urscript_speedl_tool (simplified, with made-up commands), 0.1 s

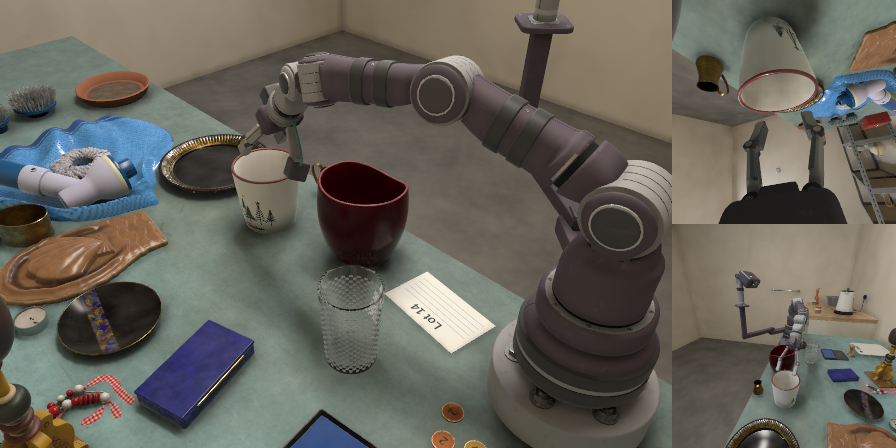R -109 409 747, -35 73 59, -84 3 -54, 45. Camera 550, -1 60 80, 100 1 0

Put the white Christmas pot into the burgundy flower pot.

speedl(in_tool([-0.002, -0.005, 0.013, 0.00, 0.00, 0.00]), a=5)
rq_move(131)
